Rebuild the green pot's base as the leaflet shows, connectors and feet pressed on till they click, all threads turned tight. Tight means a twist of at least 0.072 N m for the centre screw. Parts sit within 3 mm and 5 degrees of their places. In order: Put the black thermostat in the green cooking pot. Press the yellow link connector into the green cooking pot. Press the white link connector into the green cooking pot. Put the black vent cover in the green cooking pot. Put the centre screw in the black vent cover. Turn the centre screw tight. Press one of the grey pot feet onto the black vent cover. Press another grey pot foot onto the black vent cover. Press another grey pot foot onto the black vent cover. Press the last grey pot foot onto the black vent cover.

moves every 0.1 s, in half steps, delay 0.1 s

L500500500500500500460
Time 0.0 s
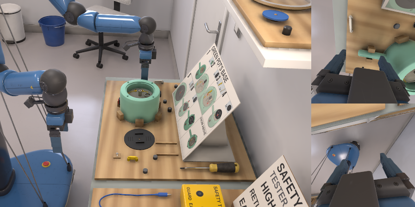C536 R438697456500600500503500400094e375663498 L505697570500600500503500400094e428639591

L511492509498498494460
L529478523498494484460
L543468536496492478500
L551464544495490474500
L553462543495490472500
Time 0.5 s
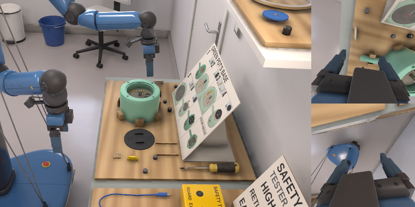C536 R438697456500600500503500400094e375663498 L515690578517598497510495401094e427641595

L550464540495490472500
L539470531496492478500
L527480522498496486460
L514488513498498492460
L505496505499498496472
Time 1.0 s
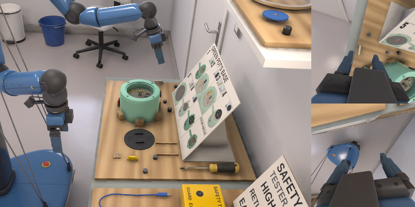C536 R438697456500600500503500400094e375663498 L523684584531595495513490401042e426642599

hold
hold
R501498502499498498500 L498496501
R511490516496494493500 L498482501
R521480530492488486500 L500470500
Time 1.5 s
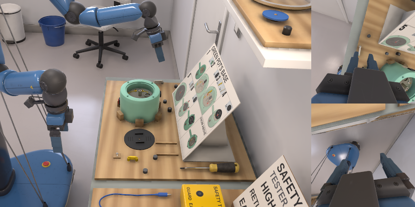C536 R439697458502600499505499400094e374663499 L523683584532595495514490401028e426642599

R525474537490484480500 L500470500
R525474537490484480500 L498478501
R520480528492488486500 L500488500
R514488519495492491500
R506494509498496494500
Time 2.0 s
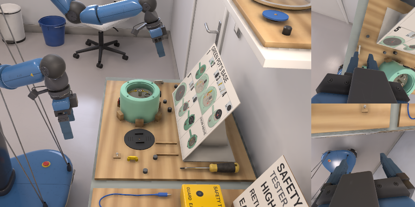C536 R445691466517598492516489402094e368663502 L523678584532595495514490401028e427641599

hold
hold
hold
B500499499
B503492494
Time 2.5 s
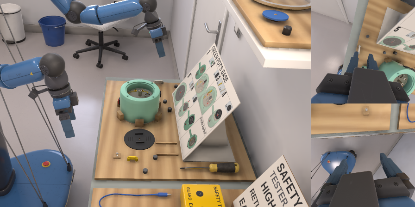C536 R445691466518598492517489402094e367663502 L523678584532595495514490401028e427641598

B507478485
B511464475
B514454468
B515449465
B514449466
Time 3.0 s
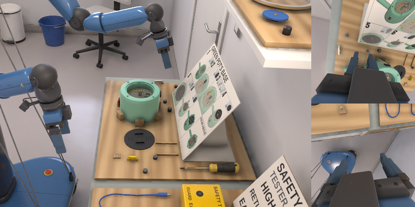C536 R442691433516598490506489401094e369663481 L533678541531595492503491400028e438641571

B512456470
B509469478
B505485488
hold
hold
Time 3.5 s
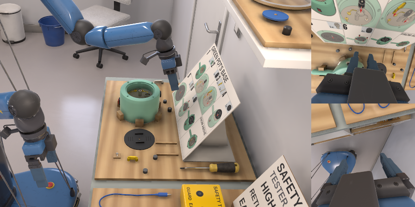C536 R439691417516598490500489401094e368663466 L535678520531595490498491400028e443641551

hold
hold
hold
hold
hold
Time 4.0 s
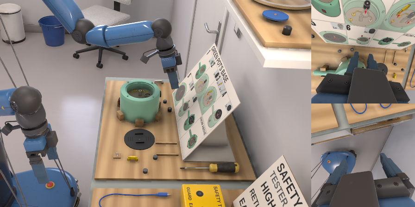C536 R439691417516598489500489401094e368663466 L535678520531595490497491400028e443641551

hold
hold
hold
R499506498 L499506498
R500520496e500518500 L500518496e500518500
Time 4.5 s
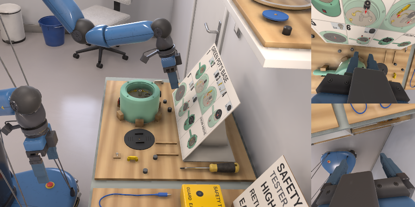C536 R439691418516598489500489401094e368663466 L535679521531595490498490401028e443641551

R499536498e500536500 L498534496e500536500
R500546500e498544501 L500546500e500544500
R501548502e498542501 L501550502e498542501
R501544502e498540501 L501546502e498542501
R500534500e502540499 L501534502e500540500
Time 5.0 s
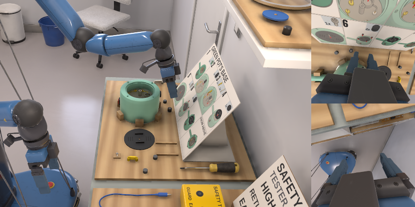C536 R439703417516598489500489401094e368674466 L535691521531595490498490400028e443652551

R500520500e505536497 L500518500e502532499
hold
hold
hold
hold
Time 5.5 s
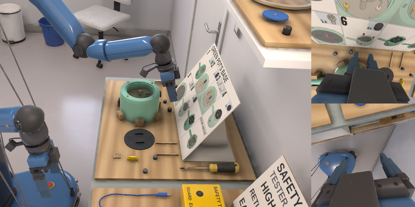C536 R439706417516598489500489401094e368678466 L535693521531595490497490400028e443656551

R498500501
L498500505503500505500
L496500515504498514500
L496500524506496522500
L496500528506494528500
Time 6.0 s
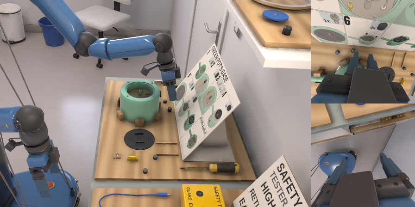C536 R439706417516598489500489401094e368678466 L534693525519598494500494400028e447653551

L496498528506494528500
L495498527507496525500
L495498522507496519500
L496496515504498514500
L497498508502498508500
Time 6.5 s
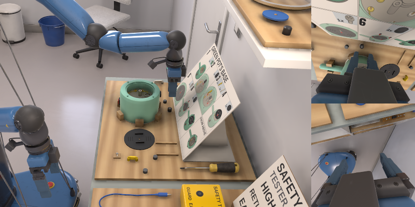C536 R439706417516598489500489401094e368678466 L533693530501600499505499400028e456643551

L499498503
hold
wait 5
L499500498
hold
L500500500
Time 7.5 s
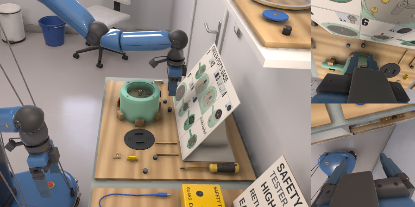C536 R439706417516598489500489401094e368678466 L533693530500600500505500400028e456643551

hold
L500502500
L500518500
L500536500
L498544501
L500544500
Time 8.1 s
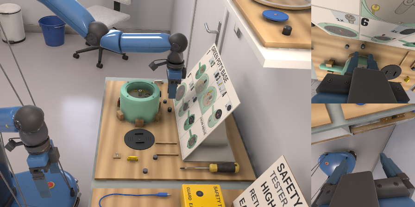C536 R439706417516598489500489401094e368678466 L533699530500600500505500400028e456643551

L501544502502502499500
L501544502
L500544500500500500500
L500542500
L500532500
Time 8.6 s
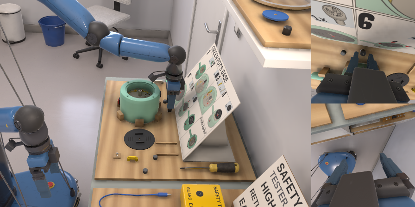C536 R439706417516598489500489401094e368678466 L533711531500600500505500400028e457641551

L500520500
L500508500
hold
hold
L500500500500500500472
L500500500
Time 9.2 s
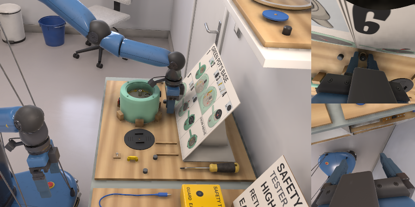C536 R439706417516598489500489401094e368678466 L533715531500600500505500400028e458641551

hold
hold
hold
hold
hold
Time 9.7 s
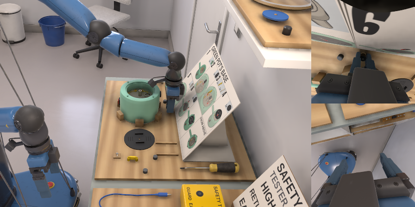C536 R439706417516598489500489401094e368678466 L533715531500600500505500400017e458641551

hold
L500490500
L500476500
L500466500
L498462501
L498466501
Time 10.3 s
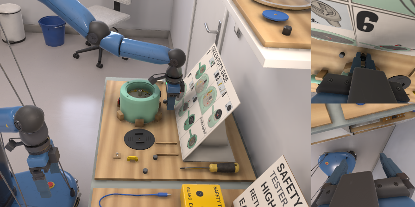C536 R439706417516598489500489401094e368678466 L534709531500600500505500400017e456642551

L500474500
L500484500
hold
hold
hold
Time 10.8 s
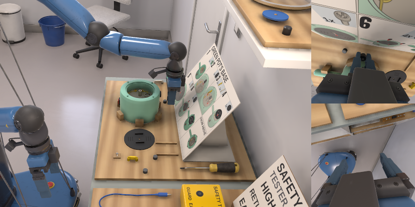C536 R439706417516598489500489401094e368678466 L533704531500600500505500400017e456643551

hold
R500496500 L500494500
R500484500e500484500 L500482500e500484500
R500466500e500466500 L500466500e500466500
R500454500e500458500 L498454501e500458500
R498450501e502458499 L497450499e500460500
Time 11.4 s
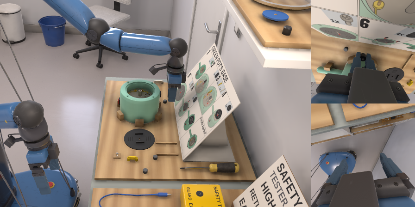C536 R439699417516598489500489401094e368672466 L534698531500600500505500400017e456637551

R498452501e502460499 L498454501e500460500
R500456500e502460499 L500456500e500458500
R500460500e500460500 L500460500e500458500
R500464500e498458501 L500462500e500458500
R500474500e495460504 L500472500e500458500
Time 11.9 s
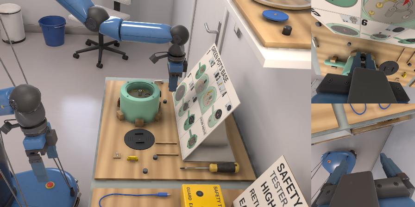C536 R439687417516598489500489401094e369661466 L533686531500600500505500400017e456625551

R500488500
hold
hold
hold
L500498500
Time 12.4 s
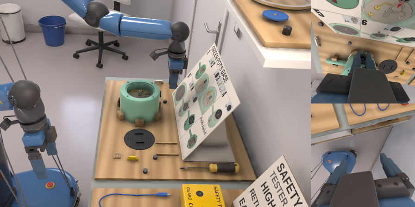C536 R439686417516598489500489401094e368658466 L533685531500600500505500400017e456623551

hold
L496496500
L474486497
L448476493
L430476491
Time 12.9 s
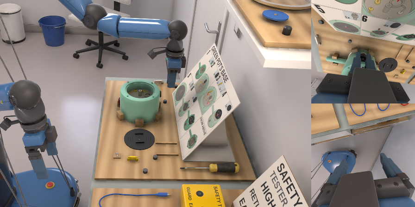C536 R439686417516598489500489401094e368658466 L526681530500600500505500400017e451629552

L420482489
L423500487
L437518487
L458526491
L478524495
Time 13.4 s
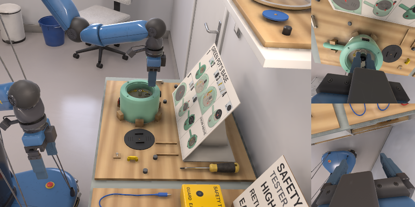C536 R439686417516598489500489401094e368658466 L510683527500600500505500400017e437641553

L490520498
L496516500
L498510501
L500506500
hold
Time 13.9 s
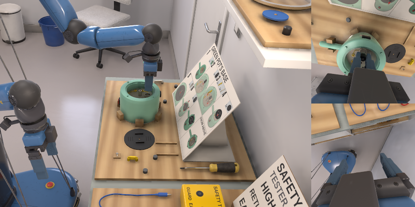C536 R439686417516598489500489401094e368658466 L509687527500600500505500400017e435642553

hold
hold
L500514500
L498530501499500498500
L498532501
L498522501
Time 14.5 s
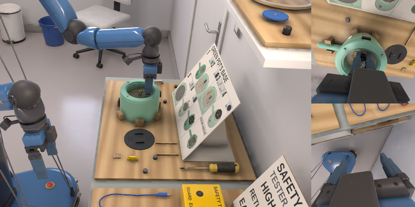C536 R439686417516598489500489401094e368658466 L509691527500600500505500400017e434643553

L500512500
hold
hold
hold
L498500501500500500510
L498500501500500500506
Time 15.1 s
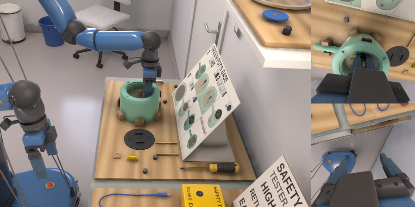C536 R439686417516598489500489401094e368658466 L509693527501600500505500400017e434643553

hold
hold
R516504510501500502460 L500484500
R545514530502500504460 L500456500
R568524548504500505460 L504440514501498497500
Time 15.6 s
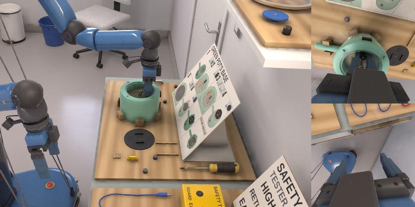C536 R443687420515598490500490401094e370658464 L509689527501600500505500400023e434643553

R582528554505500506500 L510444537503494497500
R589528558505500506460 L517460565503492497496
R590528562505500506460 L521478587502492495500
R588528563505500506461 L523502597500492496500
R588528561507502506500 L522526596
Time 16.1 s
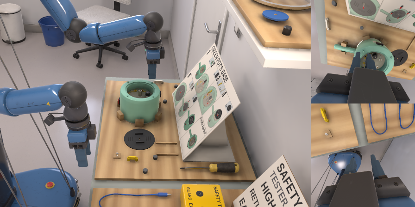C536 R467695436508600494501494400029e387657459 L514681545505600501511501401019e435643560

R589528560506502504500 L521544589499498498500
R591528559504500505500 L519554584500498496500
R589528558505500506500 L517560580500498496500
R585528555507500506500 L516562578501496497500
R571522549506500504500 L516560578500496496500
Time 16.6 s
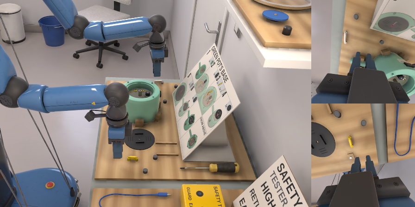C536 R493704453501600499500499400018e411650460 L520697570507600501514500401019e435644569

R552514536503500503500 L513556576500496496500
R530508522 L510546564502496495500
L508530545
R502498499 L503514525501498497500
L500504509
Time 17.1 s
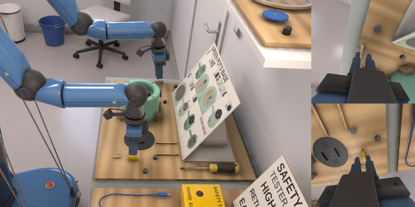C536 R499706457500600500500500400018e419646461 L522707583510599501517499401019e437643575

L500500500502500499500
hold
hold
hold
R496520502
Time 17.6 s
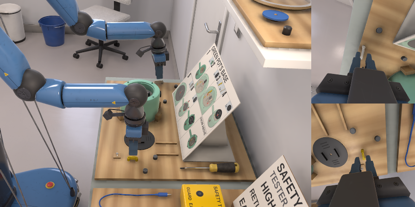C536 R499706457500600500500500400018e419646461 L522707583510599502517500401019e437643575

R496538500
R496536500
R500522500
R500510500
hold
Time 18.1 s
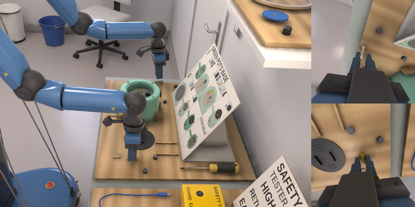C536 R498713457500600500500500400018e419646461 L522707583510599502517500401019e437643575

hold
R500498500500500500482
hold
hold
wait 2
R498500501
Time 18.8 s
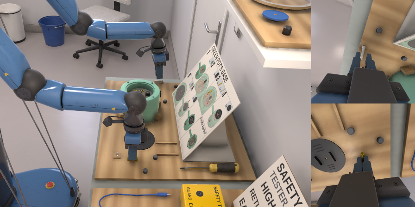C536 R498713457500600500500500400006e419646461 L522707583510599502517500401019e437643575

hold
hold
R500492500
R500478500
R500462513
R500452538
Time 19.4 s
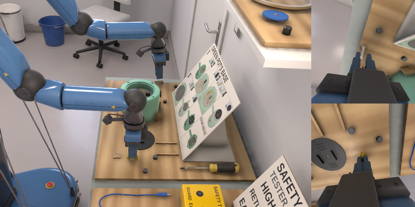C536 R498709458500600500500500400006e418646461 L522707583510599502517500401019e437643575

R502448561
R503444573500498500500
R506442581
R507444583501498502500
R505446583
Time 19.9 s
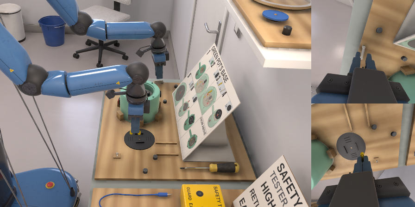C536 R500692480500600500502500400006e421644469 L522707583510599502517500401019e437643575

R506446585
R505450588502498499500
R506454590
R504460591
R503466593
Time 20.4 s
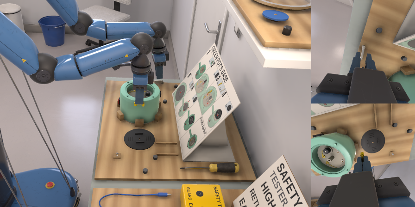C536 R502680502500600500502500400006e426639479 L522707583510599502517500401019e437643575

R502476596
R500488599502498499500
R495506595
R491522586500498500500
R490528569500498500500
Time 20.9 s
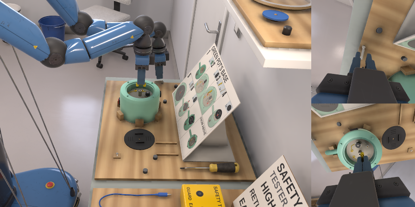C536 R501680528500600500504500400006e430631492 L522707583510599502517500401019e437643575

R490524546500498500500
R493520523
R497516508
R500512500
R499508498
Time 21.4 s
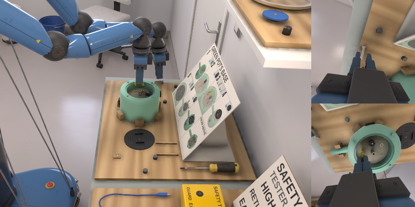C536 R500685534500600500505500400006e430630495 L522707583510599502517500401019e437643575

R500504500
hold
hold
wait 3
R499498498
R498498496
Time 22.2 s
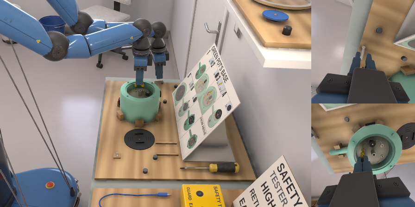C536 R500686534500600500505500400006e430630495 L522707583510599502517500401019e437643575

hold
hold
hold
R502512499498500501500
R501524497496500500500
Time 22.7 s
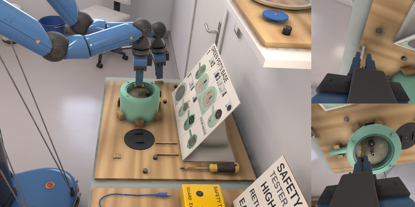C536 R500687534500600499505499400006e430630495 L522707583510599502517500401019e437643575

R499524498
R500520500
hold
R500502500
hold
